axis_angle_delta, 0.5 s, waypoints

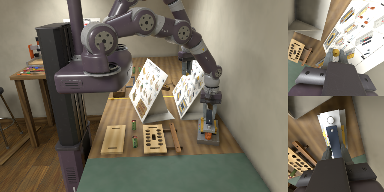R 518 32 963, 0 0 -100, 97 -25 0, 33. L 449 300 1102, -1 0 -100, 91 42 -1, 23. Base. Camera 213 -952 1488, -1 92 -39, 100 0 -3

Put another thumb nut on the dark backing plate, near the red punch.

right position: -2.4 -3.2 4.5
left position: -0.2 -0.9 0.1; rotation: -0.09 0.10 -0.99 1.3; gripper: 1.2
base: 0.0 0.0 0.0
